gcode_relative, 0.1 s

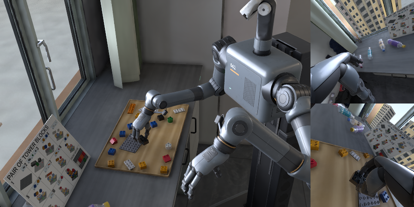R 461 -346 66, 1 1 -100, 97 23 1, 25, tips 17 25 123, 25 67 124, 6 67 125, -14 42 57. L 511 326 424, 0 0 -100, -100 0 0, 96, tips 17 13 122, 29 -106 123, 6 -107 125, -18 -107 121. Base. Camera 899 954 1240, -31 -76 -58, -91 42 -7

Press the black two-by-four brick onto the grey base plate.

T1 G91 G1 X0.7 Y-3.7 Z0.5 A0.0 B0.0 C-4.6 S10.3
